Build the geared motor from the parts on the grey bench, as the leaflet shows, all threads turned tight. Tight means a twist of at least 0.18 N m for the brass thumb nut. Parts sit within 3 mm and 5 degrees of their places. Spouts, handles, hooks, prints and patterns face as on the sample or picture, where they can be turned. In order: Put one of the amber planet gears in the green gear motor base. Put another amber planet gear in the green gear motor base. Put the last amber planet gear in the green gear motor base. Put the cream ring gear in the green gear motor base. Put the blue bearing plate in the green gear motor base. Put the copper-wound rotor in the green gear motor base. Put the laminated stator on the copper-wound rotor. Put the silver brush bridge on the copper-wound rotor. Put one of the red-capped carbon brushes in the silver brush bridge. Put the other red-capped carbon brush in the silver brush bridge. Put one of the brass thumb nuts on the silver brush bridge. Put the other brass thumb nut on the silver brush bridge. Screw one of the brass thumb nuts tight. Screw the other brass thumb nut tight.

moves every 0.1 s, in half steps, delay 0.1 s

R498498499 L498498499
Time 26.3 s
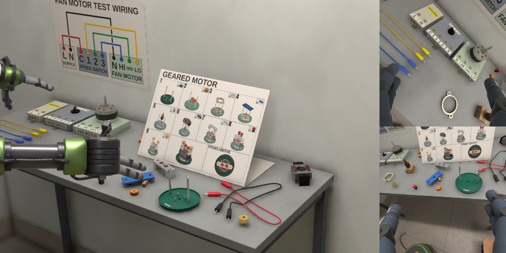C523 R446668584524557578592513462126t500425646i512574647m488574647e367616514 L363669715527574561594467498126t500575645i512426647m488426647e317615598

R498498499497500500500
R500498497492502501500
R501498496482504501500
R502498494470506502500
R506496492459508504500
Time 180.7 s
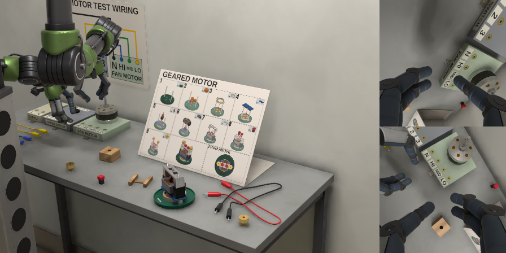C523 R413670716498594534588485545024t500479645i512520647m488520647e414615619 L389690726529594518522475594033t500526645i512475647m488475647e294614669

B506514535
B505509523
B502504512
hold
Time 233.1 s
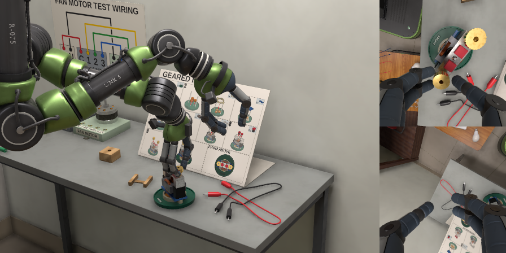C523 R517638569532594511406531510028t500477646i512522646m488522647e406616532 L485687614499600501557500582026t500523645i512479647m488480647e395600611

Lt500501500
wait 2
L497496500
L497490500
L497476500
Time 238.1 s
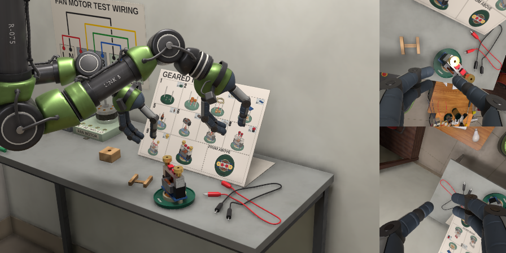C523 R517637569532594511406532510028t500477646i512522646m488522647e406616532 L462670631534594503586470459028t500523645i512478647m488478647e344617619

B514502485
B525503472
B530503467
B524503474
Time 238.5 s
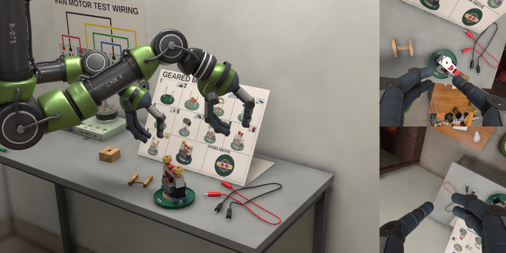C523 R519637566533594510406532514028t500477646i512522646m488522647e408616535 L467669630535594502584470455028t500523645i512478647m488478647e349617624

hold
hold
hold
hold
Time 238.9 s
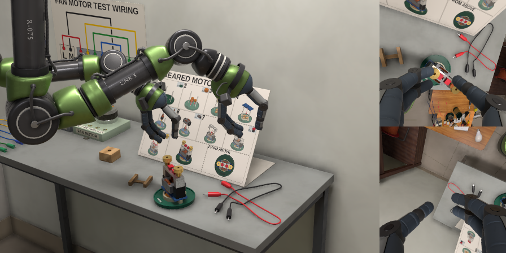C523 R526638566533594507407531518028t500477646i512522646m488522647e411616538 L476670632534594500582470452028t500523645i512478647m488478647e356617629

hold
hold
hold
hold
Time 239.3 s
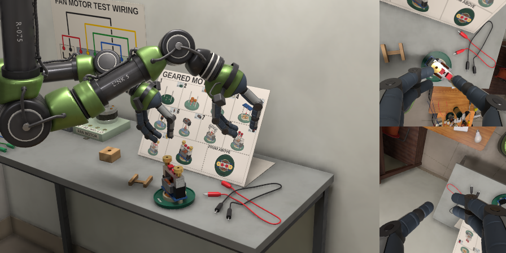C523 R524637564533594508407532518028t500477646i512522646m488522647e411616537 L475670630535594501582470452028t500523645i512478647m488478647e356617629

hold
hold
hold
hold
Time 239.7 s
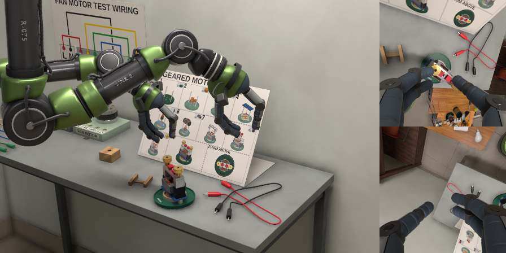C523 R524637565533594508407532518028t500477646i512522646m488522647e411616537 L475670631534594501582470452028t500523645i512478647m488478647e356617629

hold
hold
R498504506502500501500t500494500i500506500m500506500
R491508511503502502500t500486500i500514500m500514500
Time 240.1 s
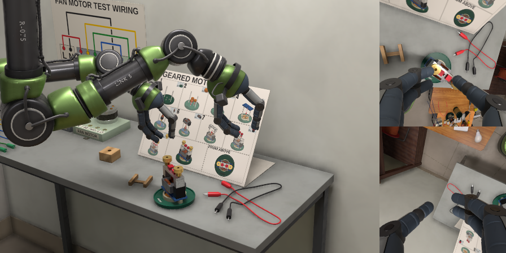C523 R525638565533594508407531518028t500477646i512522646m488522647e411616537 L475670631534594501582470452028t500523645i512478647m488478647e356617629

R483516525508504506500t500478500i500522500m500521500
R476526542513506510500t500474500i500526500m500526500
R464540563516508515500t500473500i500528500m500528500
R454554583521512519500
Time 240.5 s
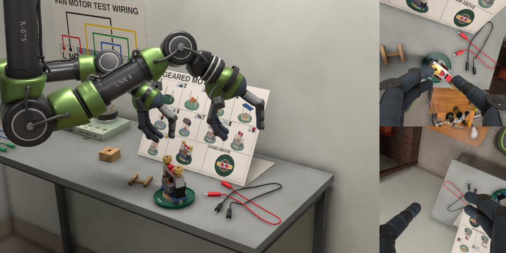C523 R522640569530595511406528521076t500452646i512546647m488546647e411616537 L475670631534594501582470452028t500523645i512478647m488478647e356617629

R439564599526518522500m500511499
R426568610526522525500
R411570613526528525500
R400572615525532524500
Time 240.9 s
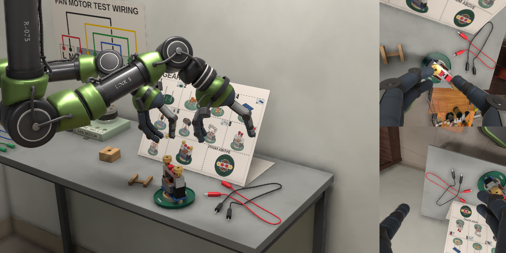C523 R515649582522596520406516530105t500438646i512561647m488561647e412616535 L475670631534594501582470452028t500523645i512478647m488478647e356617629

R391574613523538520500
R386576606521544516500
R379578599518550509500
R378582588517556501500
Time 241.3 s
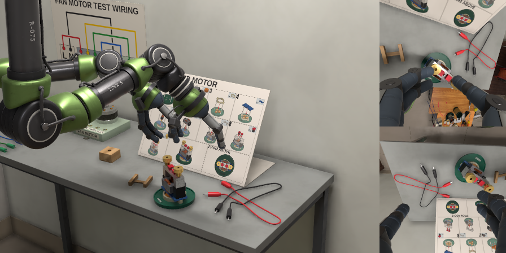C523 R497662602516595528414499551106t500438646i512561647m488561647e414616533 L475670631534594501582470452028t500523645i512478647m488478647e356617629

R378582573519558489500
R385582558518558476500
R394580540521556466500
R408576525523550457500
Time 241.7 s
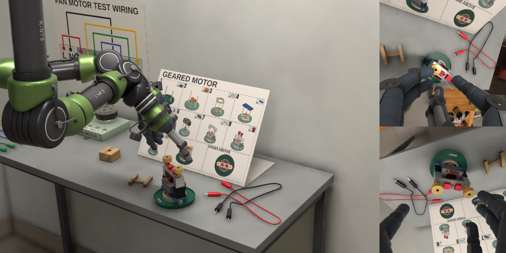C523 R479675614531590530434498575106t500438646i512561647m488561647e417616530 L475670631534594501582470452028t500523645i512478647m488478647e356617629

R421570510525542451500
R434564500527534448500
R448556493526524452500
R460548487524518458500
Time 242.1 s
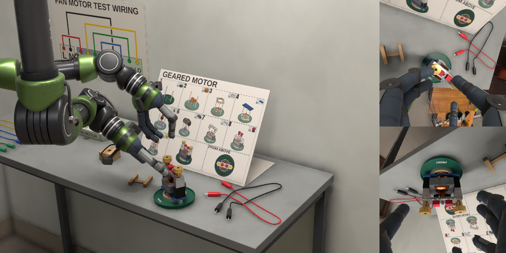C523 R467686616559575530452502588106t500438646i512561647m488561647e421616533 L475670631534594501582470452029t500523645i512478647m488477647e356617629

R473536487522510469500
R483524489516506479500
R490514493 L498500499499496504500
L501500498498492509500
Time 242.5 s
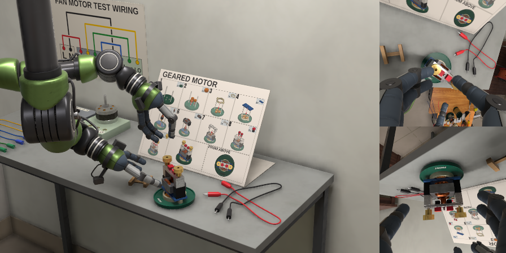C523 R463691614573560533458501591106t500438646i512561647m488561646e423616536 L475670631534594501582470452029t500523645i512478647m488477647e356617629

R497502498501500498500 L504506498495484519500
L507514498492478527500
L510526497492470534500
L511536496494466538500
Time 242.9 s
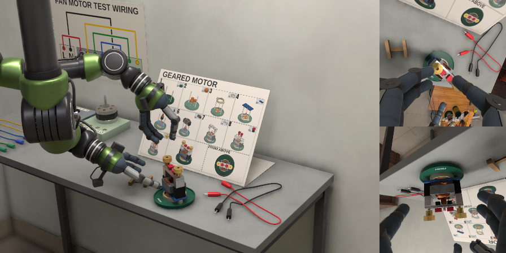C523 R463692614573559534458500591106t500438646i512561647m488561646e423616536 L476671631525597500589477459029t500523645i512478647m488477647e360616629

L511540496495466536500
L510538497497470533500
L507530498498478526500
L504522498499484517500
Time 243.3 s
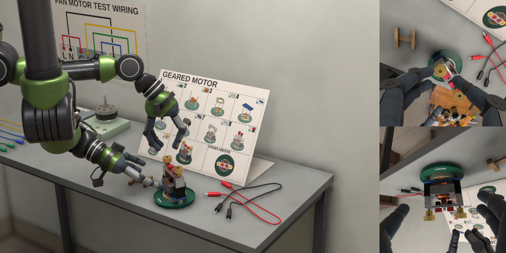C523 R463692614573559534458500591106t500438646i512561647m488561646e423616536 L477678631506600500597494476029t500523645i512478647m488477647e370615630

L500512497500492510500
L498506499
hold
hold
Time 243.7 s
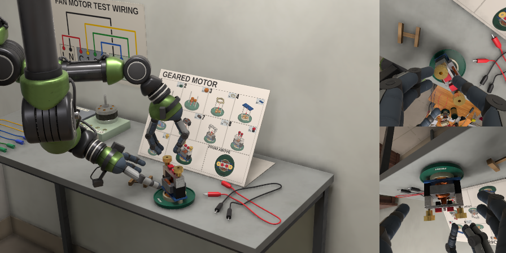C523 R463692614573559534458500591106t500438646i512561647m488561646e423616536 L477680630500600500598500481029t500523645i512478647m488477647e374615630

hold
R503504502
R511510506
R521518511
R532526517
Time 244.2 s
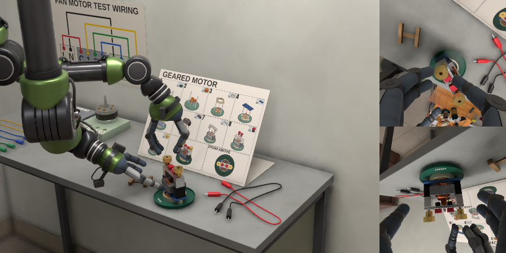C523 R464693614573559534458500591106t500438646i512561647m488561646e423617537 L477680630500600500598500481029t500523645i512478647m488477647e375615630

R540532520
R544536521
R544534521
R541534519
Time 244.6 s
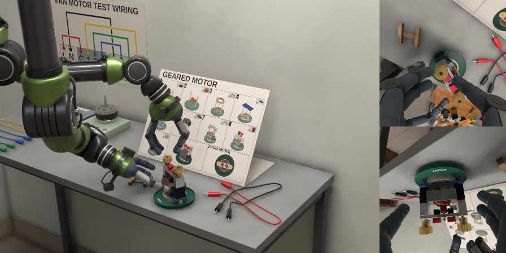C523 R470698618573559534458500591106t500438646i512561647m488561646e422617542 L478680631500600500598500481029t500523645i512478647m488477647e375615630

R538528516
R530524513
R524520511
R518516509
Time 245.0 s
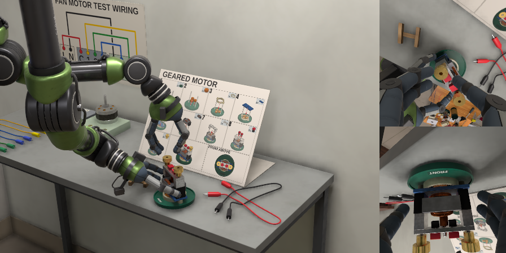C523 R476702620573559534458500591106t500438646i512561647m488561646e423616549 L478680631500600500598500481029t500523645i512478647m488477647e375615630

R514510505
R509506504
hold
hold
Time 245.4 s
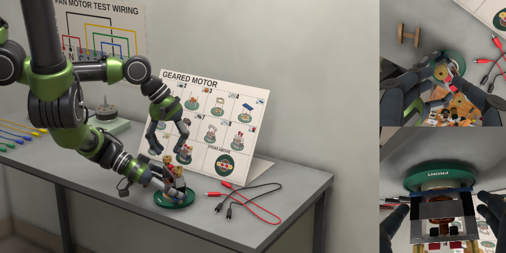C523 R479704621573559534458500591106t500438646i512561647m488561646e423616552 L477680631500600500598500481029t500523645i512478647m488477647e374615630

R498500499
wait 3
Rt500503500i500496500m500495500
Rt500504500
Ri500496500m500495500
Rt500504500i500495500m500495500
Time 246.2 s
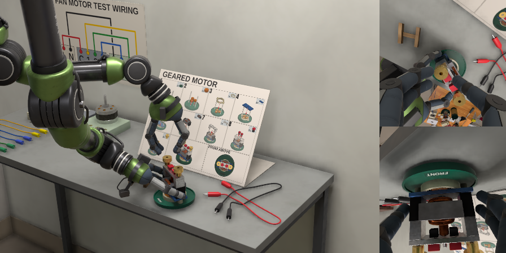C523 R479704621573559534458500591103t500439646i512559647m488559646e423616553 L477680631500600500598500481029t500523645i512478647m488477647e374615630

Rt500504500m500494500
Rt500504500i500495500m500494500
Rt500504500i500495500m500494500
Rt500504500i500495500m500494500
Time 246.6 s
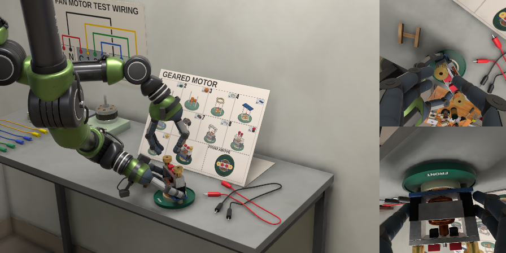C523 R479704621573559534458500591090t500445646i512553647m488551646e423616553 L477680631500600500598500481029t500523645i512478647m488477647e374615630

Rt500499500i500495500m500499500
Ri500495500
Rt500505500i500497500m500495500
Rt500518500i500489500m500487500
Rt500529498i500481499m500479499
Rt500531497i500478499m500477499
Rt500531496i500476498m500475498
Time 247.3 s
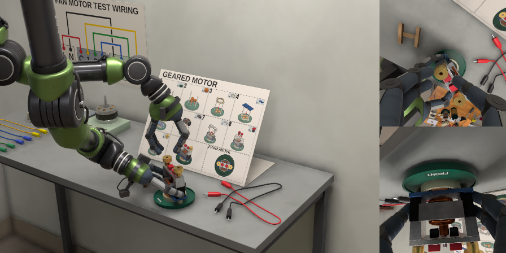C523 R479704621573559534458500591084t500448645i512549647m488549646e423616553 L478680631500600500598500481029t500523645i512478647m488477647e374615630

Rm500474498
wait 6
L497502500
L497508500
L496516499
L496522499
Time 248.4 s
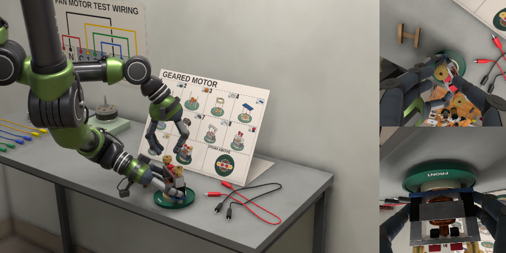C523 R479704621573559534458500591083t500449645i512549647m488549646e423616553 L477680631500600500598500481029t500523645i512478647m488477647e374615630

L498522499
L498522499
L498516499
L498512499
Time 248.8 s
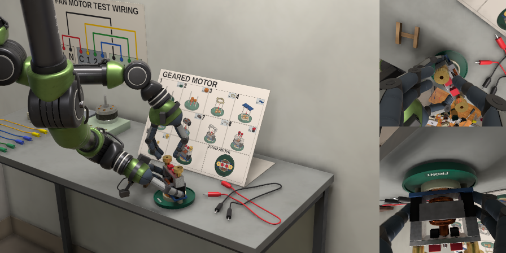C523 R479704621573559534458500591083t500449645i512549647m488549646e423616553 L477684631500600500598500481029t500523645i512478647m488477647e375614630

hold
hold
hold
hold
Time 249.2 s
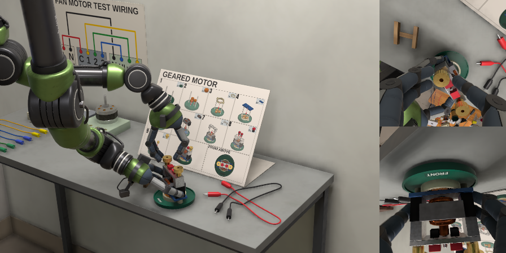C523 R479704621573559534458500591083t500449645i512549647m488549646e423616553 L477686631500600500598500481029t500523645i512478647m488477647e375614630

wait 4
Lt500496500i500505500m500505500
L497498498
Lt500496500i500505500m500505500
Lt500496501i500505500m500505500
Lt500496501i500506500m500505500
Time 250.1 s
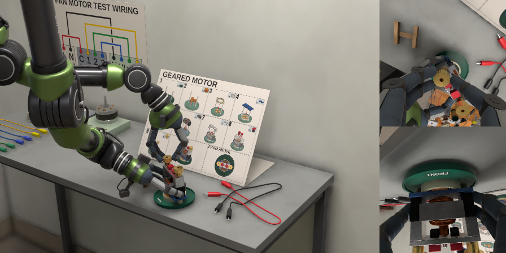C523 R479704621573559534458500591083t500449645i512549647m488549646e423616553 L477686630500600500598500481020t500520645i512483647m488482647e375614630

Lt500501500i500501500m500502500
Lt500497498i500504498m500503498
Lt500492496i500506497m500506497
Lt500489496i500509497m500508497
Li500508497
hold
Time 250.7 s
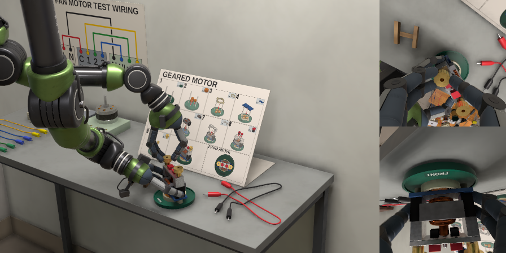C523 R479704621573559534458500591083t500449645i512549647m488549646e423616553 L477686630500600500598500481016t500518645i512484647m488484646e375614630

hold
L498498499500512500500
L500498497500534500500
L500498497500568500500
L501498496498602499500
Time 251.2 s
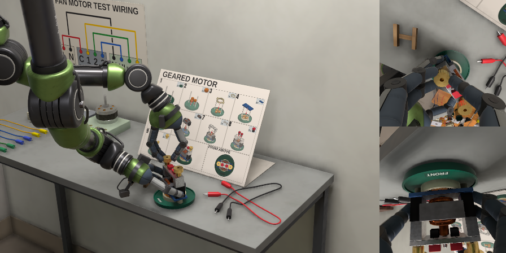C523 R479704621573559534458500591083t500449645i512549647m488549646e423616553 L477686630500600500597500476016t500518645i512484647m488484646e375614630

L499498494498628499500
L499498494497644498500
L498498496498654496500
L498496496497658498500
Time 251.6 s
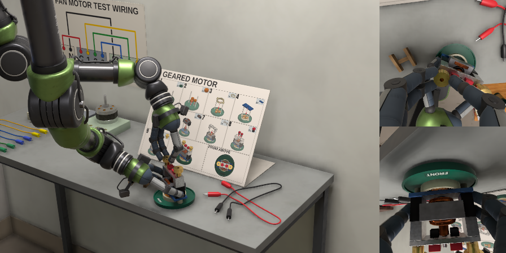C523 R479704621573559534458500591083t500449645i512549647m488549646e423616553 L477686630499600501559502420016t500517645i512484647m488484646e382613632

L497496498497658498500
L495496496497658498500
L494496498497658500500
L494496498497658500500
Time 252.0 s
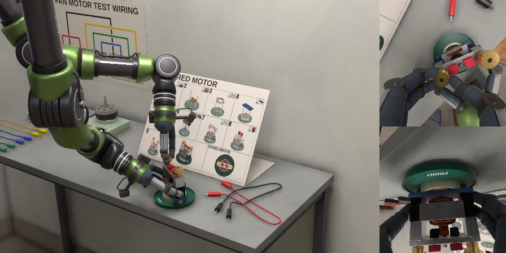C523 R479704621573559534458500591083t500449645i512549647m488549646e423616553 L477686630500600501490501400016t500517645i512484647m488484646e396607635

L496496499499658502500
L494498501500658500500
L494498501502658501500
L494498501502658501500
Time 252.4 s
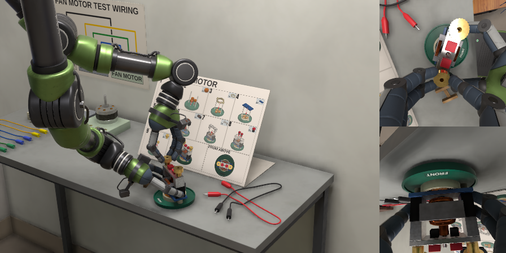C523 R479704621573559534458500591083t500449645i512549647m488549646e423616553 L476686630501600500414501449016t500517645i512484647m488484646e409599634

L496498502502660501500
L498498503502660501500
L498498503503660500500
L498498503504660498500
